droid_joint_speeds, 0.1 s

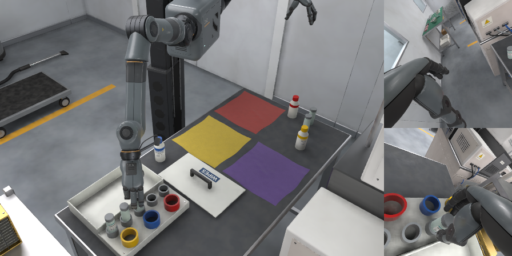R joints 9 121 -86 88 74 4 77, 211 -826 113, -4 0 -100, 51 -86 -2, 42, tips 17 17 124, 26 76 125, 6 76 124, -13 40 66. L joints 57 114 -38 141 89 -63 57, 478 266 360, -1 -1 -100, -100 0 1, 96, tips 17 13 122, 29 -106 123, 6 -107 125, -18 -107 121. Torso joints 689. Base. Camera 700 -1469 1039, -32 71 -63, 91 41 0

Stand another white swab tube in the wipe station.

[-0.81, 0.37, 0.46, 0.07, -0.62, 0.38, 0.93, 0.50, 0.000, 0.000, 0.000, 0.000, 0.010, 0.000, 0.000, 0.010, 0.000, 0.000, 0.000, 0.000, 0.00, -0.01, 0.00, 0.00, 0.00, 0.00, 0.00, 0.00, 0.000, 0.000, 0.000, 0.000, 0.000, 0.000, 0.000, 0.000, 0.000, 0.000, 0.000, 0.000, 0.000, 0.000, 0.000, 0.00]
